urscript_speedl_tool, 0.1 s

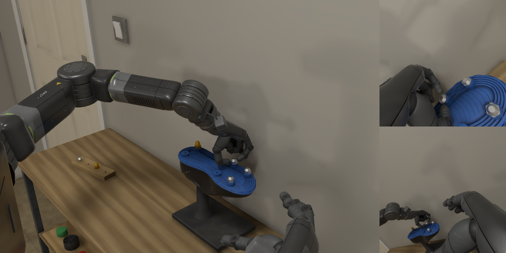R 83 429 561, -44 22 87, 84 -25 48, 96, tips 15 -12 123, 21 106 124, 4 106 125, -13 107 122, -28 104 102. L 79 578 992, -1 100 0, -88 -1 -47, 11, tips 17 -29 106, 18 -65 108, 7 -44 67, -10 -41 58, -22 -40 53. Base. Camera 785, -2 43 90, 100 6 0

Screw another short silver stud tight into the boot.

speedl(in_tool([-0.003, 0.001, -0.004, 0.00, 0.00, 0.00]), a=5) # right
rq_move(0) # right
set_thumb([0.000, 0.000, 0.000]) # right
set_index([0.000, 0.000, 0.000]) # right
set_middle([0.000, 0.000, 0.000]) # right
set_ring([0.000, 0.000, 0.000]) # right
set_little([0.000, 0.000, 0.000]) # right
speedl(in_tool([-0.001, 0.003, 0.005, 0.02, 0.02, -1.77]), a=5) # left
rq_move(226) # left
set_thumb([0.000, 0.000, 0.000]) # left
set_index([0.000, 0.000, 0.000]) # left
set_middle([0.000, -0.003, 0.013]) # left
set_ring([0.000, 0.000, 0.000]) # left
set_little([0.000, 0.000, 0.000]) # left
set_base([0.000, 0.000, 0.00])
